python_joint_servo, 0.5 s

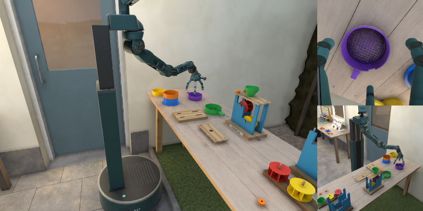R joints -24 50 49 -15 -60 -157, 658 223 92, 3 0 -100, -100 -6 -3, 148, tips 0 -84 153, 73 42 153, -73 42 153. Torso joints 655. Base. Camera -138 -1206 632, 28 87 -40, 95 -30 1
arm.servo_j([-0.410, 0.865, 0.862, -0.262, -1.046, -2.744])
arm.gripper.move(0.148)
arm.move_thumb(0.000, -0.084, 0.153)
arm.move_index(0.073, 0.042, 0.153)
arm.move_middle(-0.073, 0.042, 0.153)
torso.move(0.655)
base.move(0.000, 0.000, 0.000)

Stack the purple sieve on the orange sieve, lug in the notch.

arm.servo_j([-0.387, 0.827, 0.853, -0.133, -0.884, -2.954])
arm.gripper.move(0.147)
